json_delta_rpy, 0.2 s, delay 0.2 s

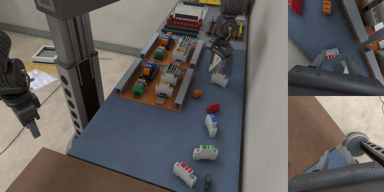R 301 -460 173, 0 0 -100, -99 13 0, 42. L 533 325 106, -1 0 -100, -91 41 0, 61. Base. Camera 855 -594 712, -48 58 -66, 77 64 1

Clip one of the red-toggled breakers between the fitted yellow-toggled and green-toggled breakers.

{"left": {"position": {"x": 6.3, "y": 3.9, "z": -0.9}, "rotation": {"roll": -0.2, "pitch": 0.2, "yaw": 5.1}}}
